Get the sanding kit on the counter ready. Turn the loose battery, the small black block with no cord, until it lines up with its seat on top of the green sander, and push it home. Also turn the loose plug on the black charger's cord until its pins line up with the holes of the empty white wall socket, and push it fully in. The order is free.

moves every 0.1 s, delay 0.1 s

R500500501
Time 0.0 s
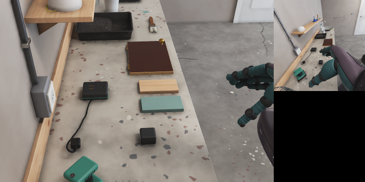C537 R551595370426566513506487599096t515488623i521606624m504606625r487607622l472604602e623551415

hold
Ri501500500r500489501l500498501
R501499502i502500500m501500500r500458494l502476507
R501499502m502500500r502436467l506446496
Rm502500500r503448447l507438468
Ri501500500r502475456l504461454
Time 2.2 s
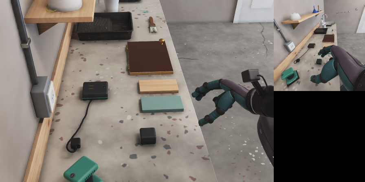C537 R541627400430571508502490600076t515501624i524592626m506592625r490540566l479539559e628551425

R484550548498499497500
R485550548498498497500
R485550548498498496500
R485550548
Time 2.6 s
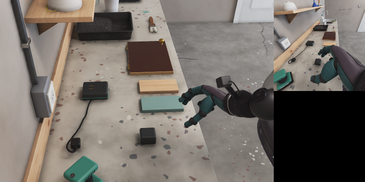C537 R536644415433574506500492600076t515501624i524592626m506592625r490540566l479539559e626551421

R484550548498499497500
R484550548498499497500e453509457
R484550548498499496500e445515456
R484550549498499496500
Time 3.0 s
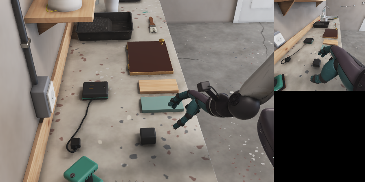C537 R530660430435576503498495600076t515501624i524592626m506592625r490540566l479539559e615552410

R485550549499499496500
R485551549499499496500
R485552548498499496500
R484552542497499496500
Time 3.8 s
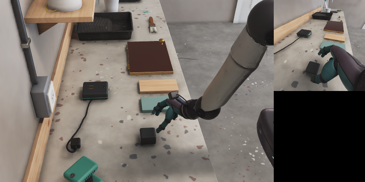C537 R520692457442581498495499600076t515501624i524592626m506592625r490540566l479539559e571571404

hold
hold
hold
hold
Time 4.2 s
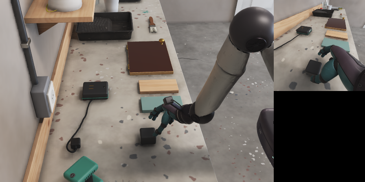C537 R518699458442582497495500600076t515501624i524592626m506592625r490540566l479539559e565576406

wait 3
R502499501
hold
hold
R501499501
hold
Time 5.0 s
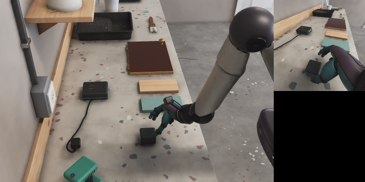C537 R518698458442582497495500600076t515501624i524592626m506592625r490540566l479539559e565576406

hold
R498507501500499499500t500502500i500501500
R494516502t500509501i500497500m500496500
R491524502t500504500i500496500
R489528501t500509500m500496499r500501499l500500499
R490527500t501520498i499490500m500490499r500501498l500500497
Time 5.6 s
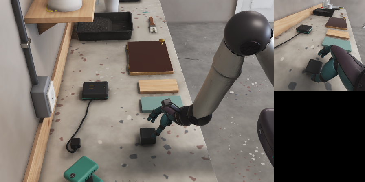C537 R517702459443582497494500600068t515507625i524590626m506590625r490540566l479539559e562579407

R492523500t500504500i500496500m500495500r500500501l501500500
R495515500t500497500i500496500m500495501
R498509500t500506500i500497500m500496500r500500501
Rt501524496i499489499m500489498r500500498l500500498
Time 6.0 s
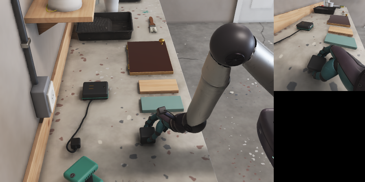C537 R513710458443582497494500600056t515513624i523584626m506584625r490540566l479539559e556586408

Rt503539489i499482497m500483495r500500497
Rt503539488i499481497m500482495r500500497
Rt503539487i499479497m499479495r500500497l501501498
Rr500500497l501501498
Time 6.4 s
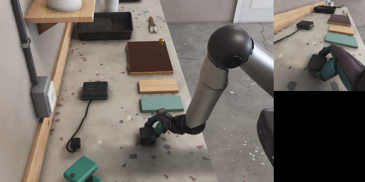C537 R513711458443582496494500600050t516517624i523582625m507582625r490540563l479539557e555587408

Rr500500497l501501498
Rr500500497l500500498
hold
Rt503539487r500501497l500500498
hold
R501495501
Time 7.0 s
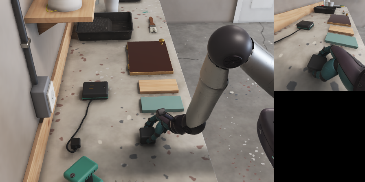C537 R513711458443582497494500600050t516517624i524582625m506582625r490540558l479540553e555587408

R501487501r500501499l500501499
R498474499500499500500
R495459495500497500500
R487453485500494500500r499501499l500501499
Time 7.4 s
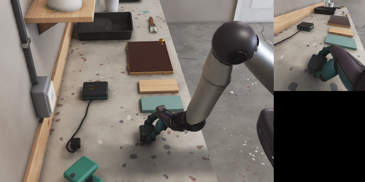C537 R513707458443582496494500600050t515517624i523582625m506582625r490542557l478541552e557584407

R476453475500489500500
R466460464500485500500
R459467458500482500500
R457471455500481501500
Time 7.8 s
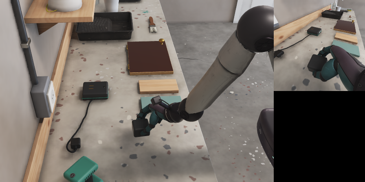C537 R505693450444582490482500598050t515517624i523582625m506582625r490542556l478542551e568574403

R456473453500480501500
R455474453500480501500
R455475452500480500500
R455475453499480500500
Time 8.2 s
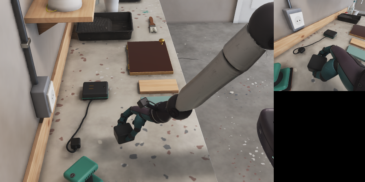C537 R490685435448582478461500592050t515517624i523582625m506582625r490542556l478542551e573570400

R455475452499480500500
R455474453500480501500
R455474453500480501500
R456479455500480500500
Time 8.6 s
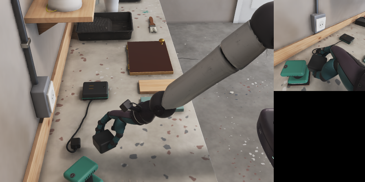C537 R475677419454582467441500581050t515517624i523582625m506582625r490542556l478542551e574570400

R459487458499479500500
R468497468499480500500
R480507482499484501500
R491510493500489501500
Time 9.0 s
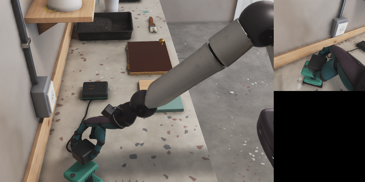C537 R463674405463583457425501566050t515517624i523582625m506582625r490542556l478542551e569572406

R498508499
hold
hold
R502500501499500500500
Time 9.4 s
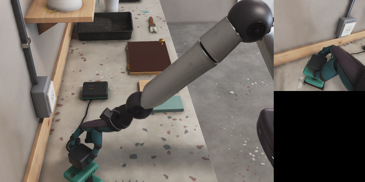C537 R461677404466582455420500560050t515517624i523582626m506582625r490542556l478542551e566574415

R501499501
hold
R501500501t504541486i498478496m500478494r500501499
R503505502498499501500t504542485
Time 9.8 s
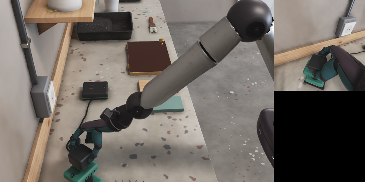C537 R461677404466582454420501560050t515517624i523582625m506582625r490542556l478542551e566574415

R504509502497498501500i498477496
R504511503496498501500t504543484
R502510502
R501510500
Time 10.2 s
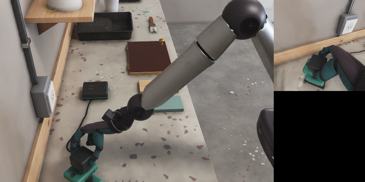C537 R462680404466581451419502559049t515517624i523582625m506582625r490543556l478542551e564575421

R501510499
R500510498
R500513498
R500513498
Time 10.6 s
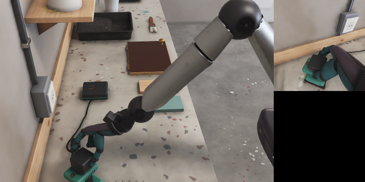C537 R462682404465580451419501559049t516517624i523582625m507581625r490543556l478542551e562577424

R500512498
R501506498
R501501499
R502498500
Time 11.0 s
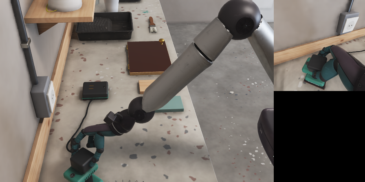C537 R462682404465580451419501559049t516517624i523581625m507581624r490543556l478542551e562577424

R502496501
R502496501
R502496501
hold
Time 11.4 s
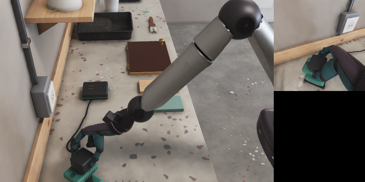C537 R462681404466580451419502559050t515517624i523581625m506581625r490543556l478542551e563577423

hold
R502497501t502523495i500489499m500489498
Rt501500500i500499500m500499500
Rt501498500i500502500m500502500
Rt501496500i500504500m500504500
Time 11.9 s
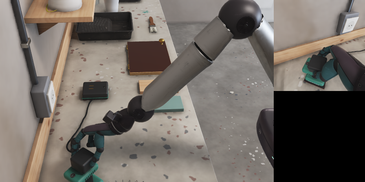C537 R462681404466580451419502559052t514515624i523582626m506583625r490543556l478542551e563576423

Rt501489499i500508500m500508500r500499502l500499501
Rr500498506l501498505
Rt500495500i500502500m500502500r500499504l500498503
Rt500501500i500496500m500496500r500497504l501498506
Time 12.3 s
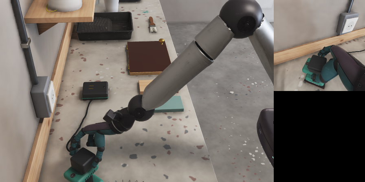C537 R462681405466580451419502559070t515505624i523590626m506590625r490541559l478540554e563576423

Rr500499505
Rt500502500l501499504
hold
Rr500500502l500500501
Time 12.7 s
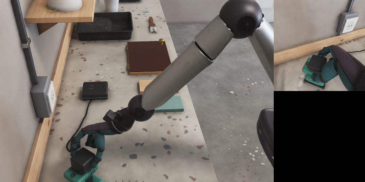C537 R462681405466580451419502559063t515507624i523585626m506586625r490540565l479539559e563576424

hold
Ri501500500r500500501
hold
Rt500501500
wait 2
R503490503t500495500i500505500m500505500
R504481506501499501500t500502500i500501500m500499500
R505471512505497504500t500502500i500498499
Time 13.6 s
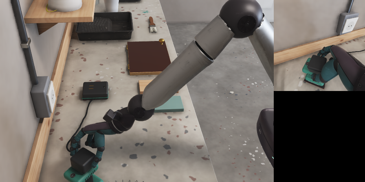C537 R462680405466580451419502559067t515506624i524588626m506588625r490540566l478539559e564576424

R506468517510493508500
R503475519516489513500i500498500
R501487520521485517500
R498498518523483519500
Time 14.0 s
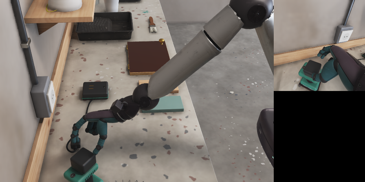C537 R463671410462582458415488551061t515509624i524585625m506585625r490540566l478539559e569571426

R497503517524482520500e491510519
R497504517524481519500
R498505517524481519500
R498506518524480518500
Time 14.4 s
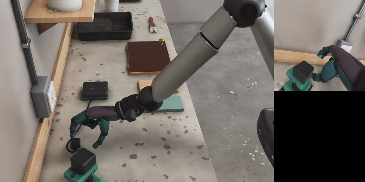C537 R462672416452583472413459526061t515509624i524585625m506585625r490540566l478539559e567573433

R498507518523479518500
R497507519523478517500
R497508520523478517500
R496508520523477515500
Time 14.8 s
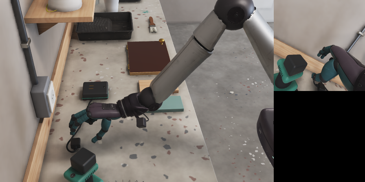C537 R460674422442579481420440493061t515509624i524585625m506585625r490540566l478539559e564578439

R496509520523476514500
R496510521523475512500
R496511522523474511500
R496512522523473509500
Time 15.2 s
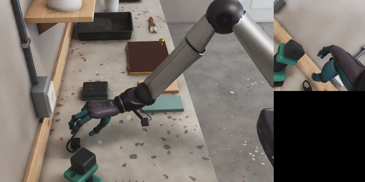C537 R458677429434574485437436457061t515509624i524585625m506585625r490540566l478539559e561584445

R496512522523473506500
R496512522523472503500
R495513522523472501500
R495514522523472499500
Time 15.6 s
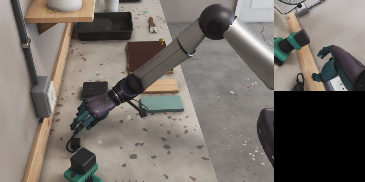C537 R456680436434573484459447426061t515509624i524585625m506585625r490540566l478539559e557591449

R495514522523472498500
R495514521523472497500
R494515520523472497500
R493521517522473497500
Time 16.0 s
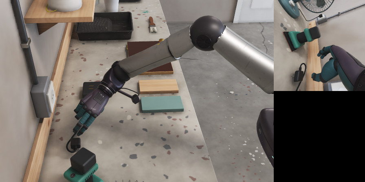C537 R454685443441579484485469406061t515509624i524585625m506585625r490540566l478539559e552599448

R492526513520476497500
R492528507515481498500
R493526503510488499500
R495517500505493499500
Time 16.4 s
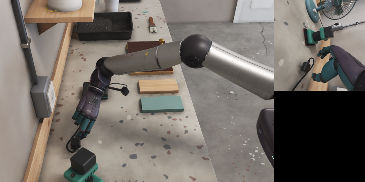C537 R452693448447584486509490401061t515509624i524585625m506585625r490540566l478539559e546613447

R498509499503497500500
hold
hold
hold
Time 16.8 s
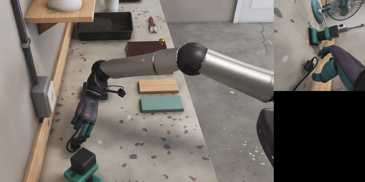C537 R451697447448584487514493401061t515509624i524585625m506585625r490540566l478539559e544619446

R499506500t500501500
R497513499t500507500i499497500m500497500r500500499
R495520499t500504500i500496500m500496500r500501500
R494524498499500499500t500508500i500496500r500500499
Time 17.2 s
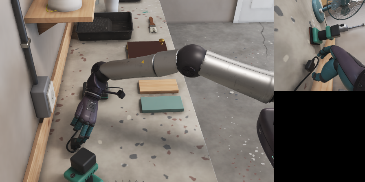C537 R450699447448584487513493401056t515512624i524583625m506583625r490540566l478539559e543621446

R494523498t500503500i500496500m500496500r500500501
R496520498500500500500t500504500i500495500m500495500
R498513499t500503500i500495500m500495500
Rt500503500i500495500m500495500
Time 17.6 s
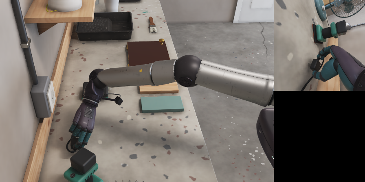C537 R448707447449585487513493401046t515517624i524578626m506578625r490540566l478539559e542631447

Rt500503500i500495500m500495500
Rt500503500i500495500m500495500
Rt500503500i500495500m500495500
Rt500501500i500498500m500499500
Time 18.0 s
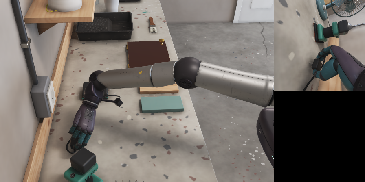C537 R448708447448585487513493401038t515520624i524572626m506573625r490540566l478539559e542632447

Rt501513498i499493499m500494498r500500498l501500499
Rt502524494i499488497m500488496r500500497l501500497
Rt502530491i498485496m500486495
R501499499r500500497
Ri498485496m499486495r500500497l501501497
hold
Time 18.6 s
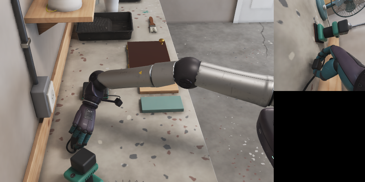C537 R448708447448585487513493401034t515522624i523571625m507571625r490540563l479539556e542632448

Rr500500497
Rr500500497l500500498
R501498499
hold
Rr500501498l500501499
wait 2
R503490499503500501500r499501499l500501499
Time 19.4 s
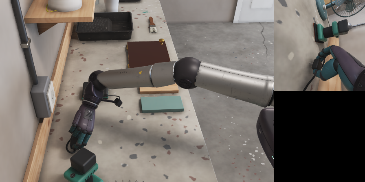C537 R447708447448585487513493401034t515522624i523571625m506571625r490541557l479541552e542632447

R505480499507500501500
R508467499515498503500
R510460500523496505500r500502499
R511461502528493508500
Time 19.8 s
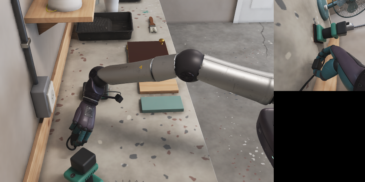C537 R449700447446584497515506401034t515522624i523571625m506571625r490542556l478542551e543618441

R510468505531491510500e512443463
R509475508532489511500
R507479510532487512500
R506481511530485513500
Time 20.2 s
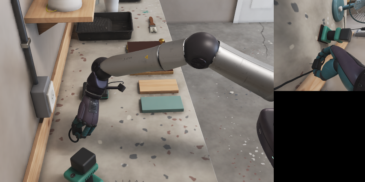C537 R451692449438576516522537410034t515522624i523571625m506571625r490543556l478542551e545604432

R506482512529484514500
R506483513528482515500
R505483514527481516500
R504484515524479516500
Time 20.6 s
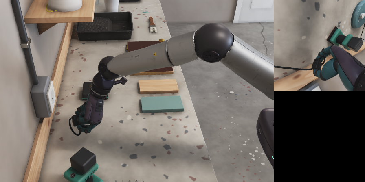C537 R452686453423558525528567431034t515522624i523571625m506571625r490543556l478542551e550593424

R503485515522478517500
R502486517520476517500
R501487518518474518500e515486541
R500487518515472517500
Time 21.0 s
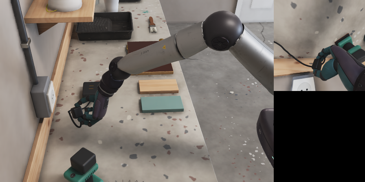C537 R451680458407535513527588460034t515522624i523571625m506571625r490543556l478542551e556585429

R498488519512470517500
R497487519511469517500
R496488519510468517500
R495488519510468517500
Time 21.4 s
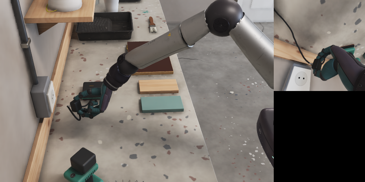C537 R450676463403520489522595478034t515522624i523571625m506571625r490543556l478542551e559585442

R494489518509468517500
R488489517509470516500
R483491514508472515500
R478494509506478512500
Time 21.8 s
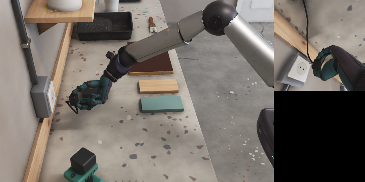C537 R448672467410506457509599494034t515522624i523571625m506571625r490543556l478542551e561591456

R478497504504485508500
R484498500503491505500
Rt501528492
hold
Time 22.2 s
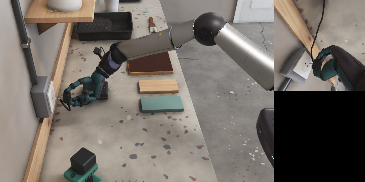C537 R441671469418501443501600500034t515522624i523571625m506571625r490543556l478542551e557602461

R500498499500500501500
hold
hold
hold
R502498499503498501500
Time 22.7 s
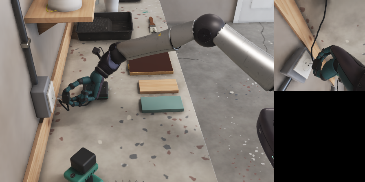C537 R441671469418500442500600500034t515522624i523571625m506571625r490543556l478542551e556603461

R502497498507496502500
R503495497513492504500
R504493496519489506500e502491495
R505491495524487508500e503487494
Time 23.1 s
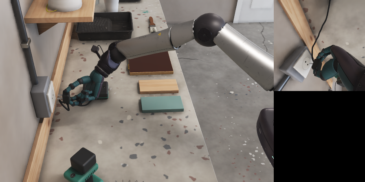C537 R441671468421503438497600508034t515522624i523571625m506571625r490543556l478542551e556603460

R505490494526486509500
R505489494528485509500
R506490493528484509500
R505489493527485508500
